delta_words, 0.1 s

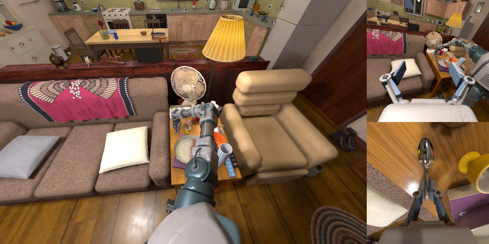R -52 900 643, 0 100 -1, 88 0 -48, 9. L -477 383 -129, 25 7 97, 96 -17 -24, 96. Base. Head -72 50. Camera 915, 0 77 64, 100 0 0

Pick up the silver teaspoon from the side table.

R right 0 tipaway 0 open 15 L right 0 tipaway 0 B500500500 E501500
